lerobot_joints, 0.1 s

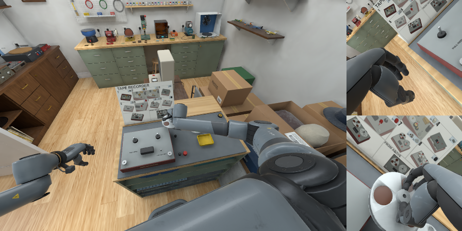R joints 33 49 -60 97 19 -57 68, 608 -185 124, 0 0 -100, 100 -5 0, 12, tips 17 26 108, 26 65 110, 6 45 63, -14 42 56. L joints 48 97 -92 125 18 -21 72, 475 300 181, 0 0 -100, -95 33 0, 35, tips 17 -21 124, 26 -72 124, 6 -72 125, -15 -73 121. Torso joints 832. Base. Head -19 49. Camera 124 -26 754, 62 -22 -75, -33 -94 0
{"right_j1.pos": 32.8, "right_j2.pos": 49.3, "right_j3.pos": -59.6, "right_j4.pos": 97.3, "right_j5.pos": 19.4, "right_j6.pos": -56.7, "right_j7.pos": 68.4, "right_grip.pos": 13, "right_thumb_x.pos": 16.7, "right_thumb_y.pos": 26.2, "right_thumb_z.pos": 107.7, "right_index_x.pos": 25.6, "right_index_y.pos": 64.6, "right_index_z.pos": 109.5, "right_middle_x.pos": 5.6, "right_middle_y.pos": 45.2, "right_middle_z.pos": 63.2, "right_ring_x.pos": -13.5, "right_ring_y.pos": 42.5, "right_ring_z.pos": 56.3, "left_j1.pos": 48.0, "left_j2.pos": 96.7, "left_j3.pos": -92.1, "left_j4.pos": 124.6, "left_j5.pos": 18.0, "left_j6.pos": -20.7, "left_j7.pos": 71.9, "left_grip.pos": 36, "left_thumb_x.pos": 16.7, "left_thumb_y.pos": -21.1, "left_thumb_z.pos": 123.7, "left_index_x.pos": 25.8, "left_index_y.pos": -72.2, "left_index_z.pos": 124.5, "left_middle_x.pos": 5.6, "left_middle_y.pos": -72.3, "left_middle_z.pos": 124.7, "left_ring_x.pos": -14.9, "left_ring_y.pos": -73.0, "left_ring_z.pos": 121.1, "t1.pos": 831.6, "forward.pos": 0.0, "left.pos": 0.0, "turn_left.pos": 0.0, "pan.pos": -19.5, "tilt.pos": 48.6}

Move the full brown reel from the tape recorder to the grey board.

{"right_j1.pos": 30.6, "right_j2.pos": 49.9, "right_j3.pos": -59.4, "right_j4.pos": 91.2, "right_j5.pos": 19.2, "right_j6.pos": -49.3, "right_j7.pos": 66.4, "right_grip.pos": 0, "right_thumb_x.pos": 19.0, "right_thumb_y.pos": 40.1, "right_thumb_z.pos": 101.7, "right_index_x.pos": 24.6, "right_index_y.pos": 48.7, "right_index_z.pos": 100.5, "right_middle_x.pos": 5.6, "right_middle_y.pos": 45.0, "right_middle_z.pos": 63.8, "right_ring_x.pos": -13.4, "right_ring_y.pos": 42.2, "right_ring_z.pos": 56.7, "left_j1.pos": 54.0, "left_j2.pos": 91.9, "left_j3.pos": -99.3, "left_j4.pos": 123.3, "left_j5.pos": 24.4, "left_j6.pos": -14.0, "left_j7.pos": 53.9, "left_grip.pos": 36, "left_thumb_x.pos": 16.7, "left_thumb_y.pos": -20.9, "left_thumb_z.pos": 123.7, "left_index_x.pos": 25.8, "left_index_y.pos": -72.3, "left_index_z.pos": 124.4, "left_middle_x.pos": 5.6, "left_middle_y.pos": -72.0, "left_middle_z.pos": 124.4, "left_ring_x.pos": -15.3, "left_ring_y.pos": -72.8, "left_ring_z.pos": 121.1, "t1.pos": 831.6, "forward.pos": 0.0, "left.pos": 0.0, "turn_left.pos": 0.0, "pan.pos": -19.4, "tilt.pos": 48.7}
